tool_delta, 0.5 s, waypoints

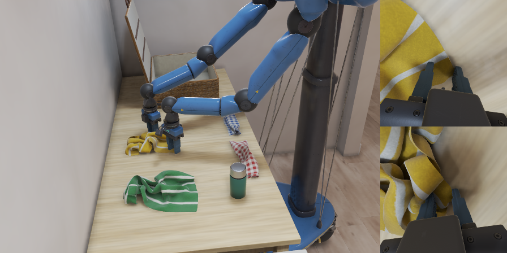R -235 911 1471, 0 100 0, -64 0 76, 30. L -128 912 1325, -1 100 0, 69 0 -72, 35. Base. Camera 926, -3 52 86, 100 6 0

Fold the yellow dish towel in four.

R500500504500500500493 L500500504500500499494 B500500500
